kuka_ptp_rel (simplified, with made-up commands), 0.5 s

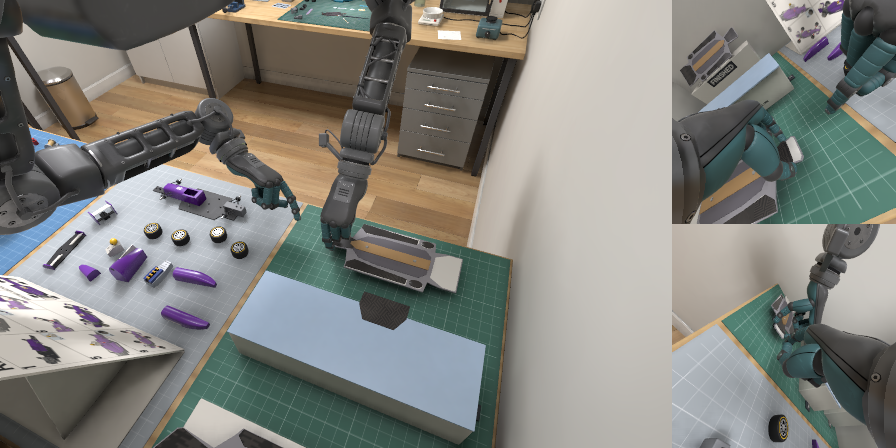R joints -26 14 -73 102 -73 -91 70, 118 -25 909, 18 -42 -89, 98 5 17, 0, tips 33 78 95, 29 110 121, 6 40 64, -10 38 58. L joints 45 35 -102 105 46 -31 -10, 270 -9 888, 1 0 -100, 0 100 0, 23, tips 15 -22 124, 15 -73 126, 6 -45 64, -10 -42 57. Torso joints 730. Base. Camera 468 -461 1470, -27 62 -74, 92 38 -2

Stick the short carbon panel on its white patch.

L: PTP_REL {A1 0.03, A2 0.03, A3 0.03, A4 0.12, A5 -0.01, A6 -0.08, A7 0.05}
L: GRIP(0.0)
L: SET_thumb({thumb_x 0.8, thumb_y -2.6, thumb_z -0.5})
L: SET_index({index_x 0.4, index_y 3.7, index_z -1.1})
L: SET_middle({middle_x 0.0, middle_y 0.1, middle_z -1.0})
L: SET_ring({ring_x 0.0, ring_y -1.8, ring_z -1.5})
